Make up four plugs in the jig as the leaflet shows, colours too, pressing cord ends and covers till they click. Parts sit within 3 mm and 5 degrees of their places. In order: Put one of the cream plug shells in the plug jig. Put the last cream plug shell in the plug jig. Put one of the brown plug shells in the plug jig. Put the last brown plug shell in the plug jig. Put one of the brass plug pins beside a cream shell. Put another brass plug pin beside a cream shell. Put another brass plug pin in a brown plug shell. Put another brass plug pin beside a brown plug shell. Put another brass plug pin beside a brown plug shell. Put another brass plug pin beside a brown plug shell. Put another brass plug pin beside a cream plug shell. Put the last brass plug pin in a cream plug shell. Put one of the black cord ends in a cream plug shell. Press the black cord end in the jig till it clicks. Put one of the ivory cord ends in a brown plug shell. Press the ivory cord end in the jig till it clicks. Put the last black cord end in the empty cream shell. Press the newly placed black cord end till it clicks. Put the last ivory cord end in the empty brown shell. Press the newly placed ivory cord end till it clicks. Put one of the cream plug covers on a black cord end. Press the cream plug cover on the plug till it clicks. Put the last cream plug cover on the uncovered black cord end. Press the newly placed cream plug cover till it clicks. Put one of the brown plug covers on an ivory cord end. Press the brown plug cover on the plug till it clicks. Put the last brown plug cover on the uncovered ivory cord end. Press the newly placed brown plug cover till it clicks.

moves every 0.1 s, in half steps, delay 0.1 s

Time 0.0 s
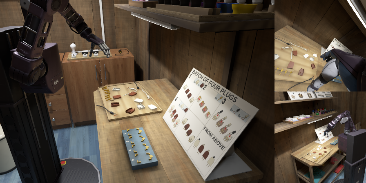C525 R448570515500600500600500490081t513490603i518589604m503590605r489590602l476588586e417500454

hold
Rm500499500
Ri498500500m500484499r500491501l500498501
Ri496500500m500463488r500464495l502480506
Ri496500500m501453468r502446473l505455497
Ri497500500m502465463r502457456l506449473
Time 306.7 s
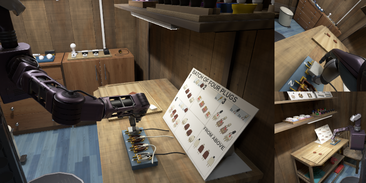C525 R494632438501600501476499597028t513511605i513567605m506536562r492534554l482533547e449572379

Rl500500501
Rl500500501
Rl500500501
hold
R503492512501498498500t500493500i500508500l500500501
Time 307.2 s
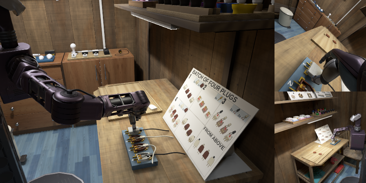C525 R494631438501600501476499597028t513511605i513567605m506536562r492534555l482533549e449572379

R509478527503496495500l501499501
R519476557505492488500i500506500
R532486591509488481500
R543496617512484474500
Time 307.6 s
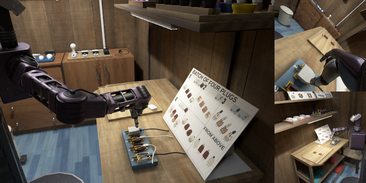C525 R497628446507600505472498596038t512505605i512574606m506536562r492534555l482533550e451573381

R548498628513484472500
R549500632513484470500
R549500632512484468500e540526595
R545500625510484468500e533518595
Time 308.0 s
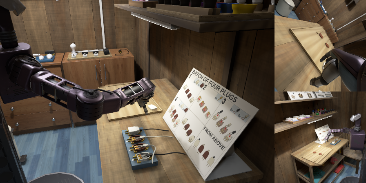C525 R507628473524596515460496592038t512504605i512574606m506536562r492534555l482532550e460581398

R541500615509486471500e527514594
R534510597508490475500
R528524575505492478500
R517534547502494485500
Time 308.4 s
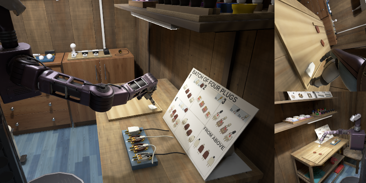C525 R516629495539589524451498587038t512504605i512574606m506536562r492534555l482532550e466584417

R508538523
R502530506
R498514501
hold
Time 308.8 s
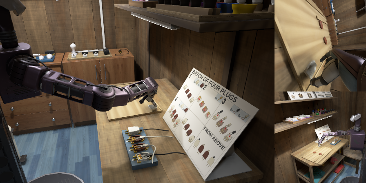C525 R518636500543587525449500586038t512504605i512574606m506536562r492534555l482532550e466588425

hold
hold
hold
R498498499
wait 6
R498506501
R498516501501500498500
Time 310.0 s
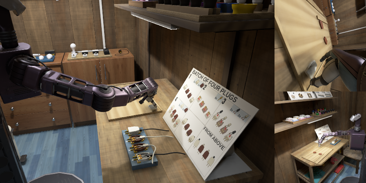C525 R518636500543587525450500586038t512504605i512574606m506536562r492534555l482532550e466588425

R496520501
R496518501
R499514502
R499510502
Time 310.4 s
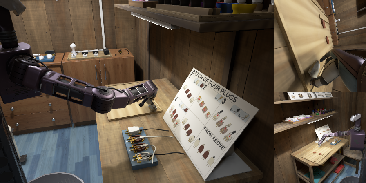C525 R518639499544586525450500586038t512504605i512574606m506536562r492534555l482532550e465591425

R498504501
hold
hold
hold
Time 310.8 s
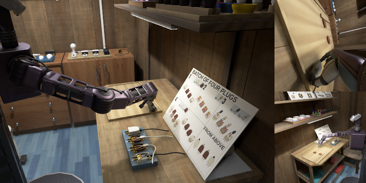C525 R518641500544586526449500586038t512504605i512574606m506536562r492534555l482532550e465591426

Rt500504500i500496500
hold
Ri500496500
Rt500503500i500496500
Rt500503500i500496500
Rt500503500i500496500
Rt500499500i500499500
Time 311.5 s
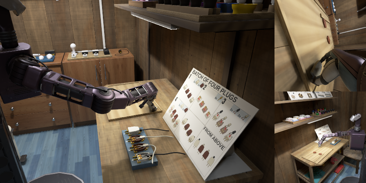C525 R518641500544586525450500586030t512509605i512568606m506536562r492534555l482532550e465591426

Rt500504500i500496500
Rt501506499i501494499m500500498r500500498l500500498
Rt501507499m500500497
R496496501t500507499i500493499r500500498
R496490501m500500497r500500498l500500498
R498480501r500500498
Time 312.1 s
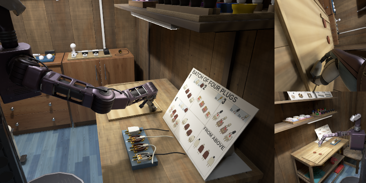C525 R518641500544586525450500586029t513510604i513567605m506536559r492534553l482532548e465591426

R498468501m500500498r500500498
R498470501i501493500m500501498r500500498l500501499
hold
hold
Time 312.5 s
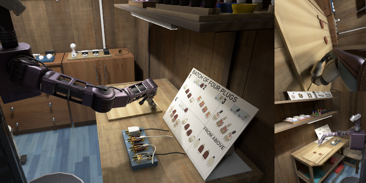C525 R518636500544586526450500586029t513510604i512567605m506536557r492534551l482533546e466589424

R498498501
hold
R498494499
R497474495501502502500
R496454486501506504500
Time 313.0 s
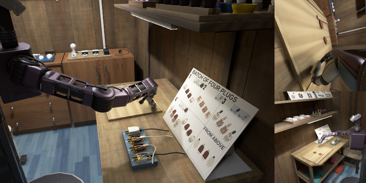C525 R518635500544586526449500586029t512510604i512567606m506537556r492534550l482533546e466589424

R492456461500520508500e500472446
R488472433500536515500e494472421
R486486415500544516500
R484494409500546516500
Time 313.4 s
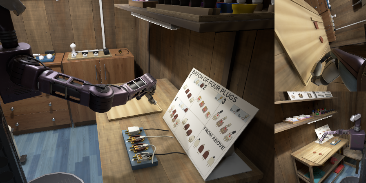C525 R517628492542589520462497593029t512510604i512567606m506537556r492534550l482533546e465584414

R486498407498548515500
R486498409497550513500
R486498409497552511500
R485498411496550509500
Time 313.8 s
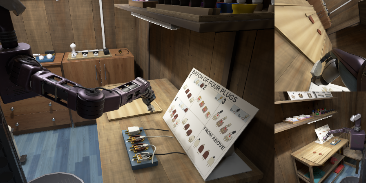C525 R515627472537593505496496600029t512510604i512567606m506537556r492534550l482533546e460579396

R485498411496550507500
R486500409495550505500
R486500409495552503500
R486498409492552502500
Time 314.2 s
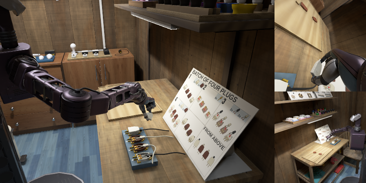C525 R512627452531595490532499595029t512510604i512567606m506537556r492534550l482533546e452574383

R487498410492552500500
R487500410491550498500
R486500409491552496500
R487500410490550494500
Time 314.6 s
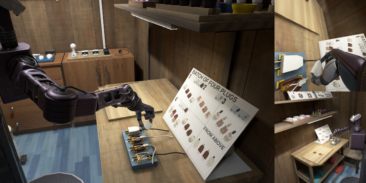C525 R509627433525594475564504577029t512510604i512567606m506537556r492534550l482533546e445568374

R487500410490550492500
R487500412487548491500
R489500420487544491500
R489500428489538489500
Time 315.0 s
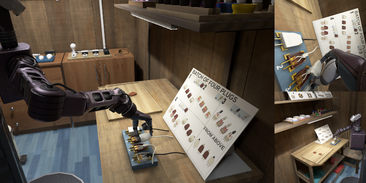C525 R506627411517590459589504546029t512510604i512567606m506537556r492534550l482533546e438563369

R491506442491532490500
R494514454492524492500
R497524474495514495500
R498528492
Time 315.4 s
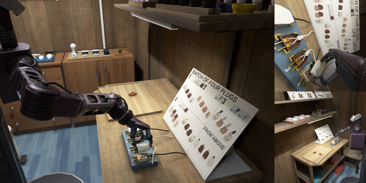C525 R505629400514586452596500528029t512510604i512567606m506537556r492534550l482533546e437562368

R498520501
hold
R499500502
hold
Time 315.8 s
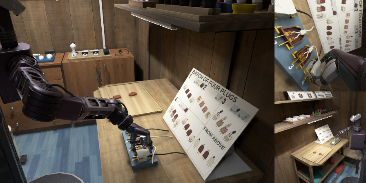C525 R505633399514586450597500526029t512510604i512567606m506537556r492534550l482533546e438563368

hold
hold
hold
R501500504
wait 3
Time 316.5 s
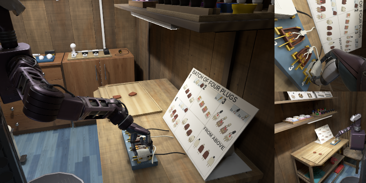C525 R505633399514586450597500526029t512510604i512567606m506537556r492534550l482533546e438563368

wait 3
R498502501
R496504501501500498500
R496506501
R498506501
hold
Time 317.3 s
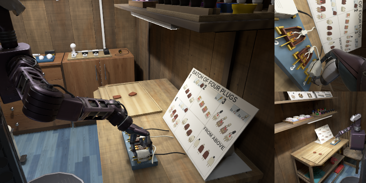C525 R505634399515586451597498526029t512510604i512567606m506537556r492534550l482533546e438563368

R501504502
hold
hold
R498500501
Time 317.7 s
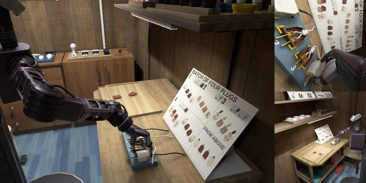C525 R505635399515586451597498526029t512510604i512567606m506537556r492534550l482533546e438563369

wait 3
Rt499505500i501495499r500501499l500501499
Rt500502500i501498500r500501500l500500499
Rt500499500i500501500r500499500l500499500
Rt501497500i500503500r500499500l500499501
Rt501495500i500505500l500500501
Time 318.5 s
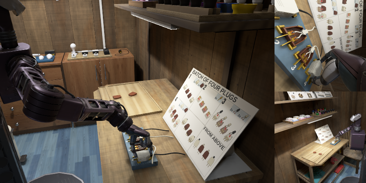C525 R505635399515586451597498526030t512509604i512568605m506537556r492535550l482534545e438563368

Rt500496500
Rt500498500
Ri500502500
Ri500502500
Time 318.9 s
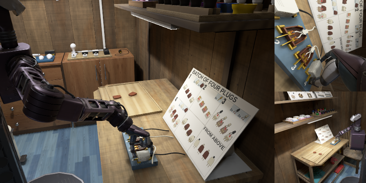C525 R505635399515586451597498526037t513505604i512572605m506537556r492534550l482533546e438563368

R501494502
R501490502m500500502r500500502l500500501
R499486502m500499504r500500503
R498484501i501499500m500500505r500500503l500500502
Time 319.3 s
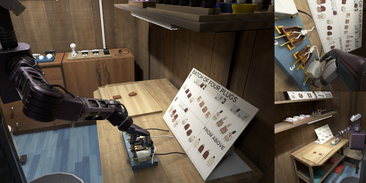C525 R505634399514586451597498526038t513505604i512574605m506537557r492534551l482533547e438563368

Rm500500504r499501503
Rr500500503l501499503
Rt500501500r500500502
Rm499500501
hold
